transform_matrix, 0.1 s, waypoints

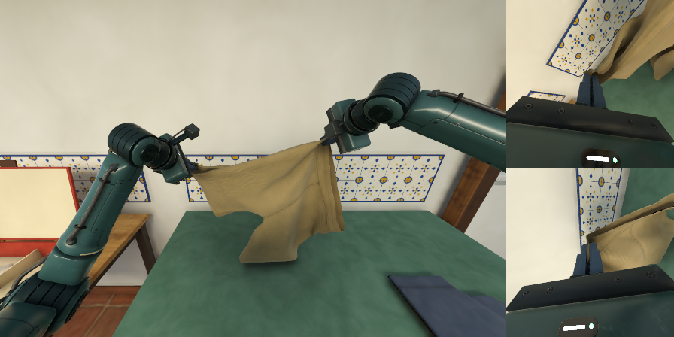R 604 -207 1310, 85 8 -52, -49 -25 -84, 3. L 595 184 1233, 84 -11 -53, -52 -44 -73, 3. Base. Head 0 22. Camera 122 0 1420, 93 0 -38, 0 -100 0
right matrix: 0.197 -0.490 0.849 0.604 -0.966 -0.246 0.082 -0.207 0.169 -0.836 -0.521 1.310; gripper: 0.003
left matrix: 0.156 -0.521 0.839 0.595 -0.890 -0.443 -0.110 0.184 0.429 -0.730 -0.532 1.233; gripper: 0.003
base: 0.000 0.000 0.000
head: 0.002 0.386

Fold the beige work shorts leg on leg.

right matrix: 0.205 -0.533 0.821 0.557 -0.970 -0.224 0.096 -0.208 0.133 -0.816 -0.563 1.282; gripper: 0.001
left matrix: 0.154 -0.570 0.807 0.549 -0.901 -0.416 -0.122 0.184 0.405 -0.709 -0.578 1.207; gripper: 0.000
base: 0.001 0.001 0.000
head: 0.002 0.389
